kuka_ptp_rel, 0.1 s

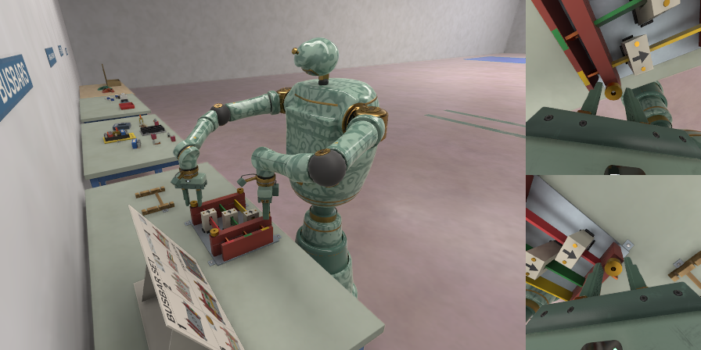R joints 89 17 -102 65 -116 90 -32, 562 -115 953, 0 0 -100, 81 -58 0, 38. L joints 89 30 -105 119 -130 92 30, 354 93 954, 0 0 -100, -56 -83 0, 39. Torso joints 388. Base. Camera 785 874 1532, -43 -79 -43, -88 48 -2

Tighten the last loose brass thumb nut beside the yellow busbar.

R: PTP_REL {A1 0.59, A2 -0.32, A3 -1.16, A4 -0.36, A5 1.29, A6 -0.72, A7 -12.10}
L: PTP_REL {A1 -1.92, A2 0.41, A3 2.04, A4 -0.13, A5 -1.45, A6 1.90, A7 10.39}
